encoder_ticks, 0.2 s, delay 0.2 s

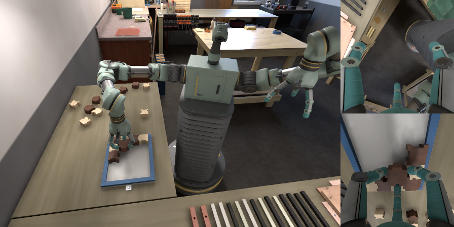R joints 112 56 -107 95 -113 110 -76, 499 -357 65, 0 1 -100, -21 -98 -1, 47, tips 0 -32 147, 29 16 147, -25 15 145. L joints 152 57 -108 110 -104 145 -92, 317 310 291, 0 0 -100, 0 -100 0, 142, tips 0 82 147, 71 -41 147, -71 -41 147. Torso joints 250. Base. Camera 982 -50 703, -75 -14 -64, -21 98 3
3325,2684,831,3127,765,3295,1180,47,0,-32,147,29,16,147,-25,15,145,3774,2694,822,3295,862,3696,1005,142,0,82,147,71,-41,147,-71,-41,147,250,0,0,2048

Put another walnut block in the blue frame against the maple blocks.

3305,2687,832,3131,763,3276,1185,32,0,-19,143,14,5,141,-15,7,141,3774,2694,822,3294,862,3696,1005,142,0,82,147,71,-41,147,-71,-41,147,250,0,0,2048
